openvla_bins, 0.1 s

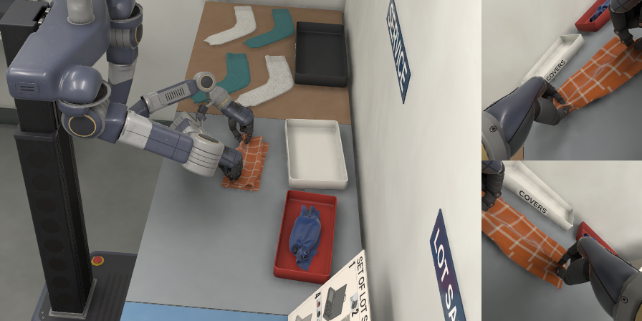R -23 51 2080, 13 79 60, 98 -4 -17, 0, tips 16 41 123, 16 55 125, 7 45 63, -10 42 56, -22 41 51. L 10 -68 2230, 12 79 60, -94 -10 33, 0, tips 16 -40 123, 16 -56 124, 7 -45 63, -10 -43 56, -22 -42 51. Base. Camera 2175, 4 -77 -63

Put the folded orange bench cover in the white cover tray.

128 128 128 128 128 128 6 127 122 129 127 134 130 128 126 131 128 128 128 129 127 131 128 128 128 128 128 128 0 128 128 128 128 128 128 128 128 128 128 128 128 128 128 128 128 128 128
